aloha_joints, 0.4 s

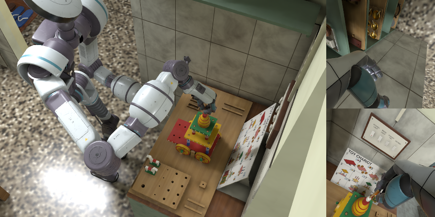R joints 96 39 -73 112 52 -96 75, 703 -94 1253, 7 -1 -100, 98 -17 7, 0, tips 22 49 152, 33 66 154, 9 68 154. L joints -4 2 -17 107 132 100 156, 332 275 711, -44 83 -34, -71 -9 70, 56, tips 22 -19 153, 30 -96 155, 6 -96 154. Torso joints 557. Base. Camera 834 -949 2585, -19 50 -84, 95 31 -3
[-0.070, 0.042, -0.292, 1.861, 2.311, 1.737, 2.728, 0.47, 0.022, -0.019, 0.153, 0.030, -0.096, 0.155, 0.006, -0.096, 0.154, 1.668, 0.684, -1.269, 1.949, 0.900, -1.681, 1.300, 0.00, 0.022, 0.049, 0.152, 0.033, 0.066, 0.154, 0.009, 0.068, 0.154, 0.557, 0.000, 0.000, 0.000]

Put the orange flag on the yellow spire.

[-0.070, 0.042, -0.292, 1.860, 2.311, 1.737, 2.728, 0.47, 0.022, -0.020, 0.153, 0.030, -0.096, 0.155, 0.006, -0.096, 0.154, 1.663, 0.685, -1.270, 1.950, 0.896, -1.677, 1.301, 0.00, 0.023, 0.065, 0.146, 0.032, 0.058, 0.151, 0.008, 0.060, 0.150, 0.557, 0.000, 0.000, 0.000]
